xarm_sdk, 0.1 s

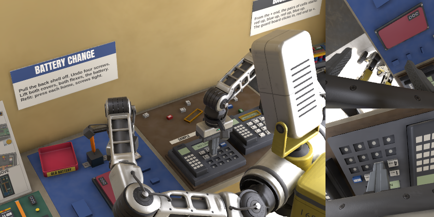R 344 -69 50, 0 0 -100, 34 94 0, 0. L 410 280 186, 0 0 -100, 45 -89 0, 110. Base. Camera -405 1052 1235, 52 -61 -60, -77 -64 -1
right.set_servo_cartesian([343.8, -69.0, 49.6, -180.0, 0.2, 159.9])
right.set_gripper_position(0)
left.set_servo_cartesian([409.8, 280.0, 186.2, 179.8, -0.1, 26.7])
left.set_gripper_position(850)
base.move(0.0, 0.0, 0.0)

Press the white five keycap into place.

right.set_servo_cartesian([343.8, -69.0, 32.6, -180.0, 0.2, 159.9])
left.set_servo_cartesian([409.8, 280.1, 186.1, 179.8, -0.1, 26.7])
base.move(-0.1, 0.0, 0.0)
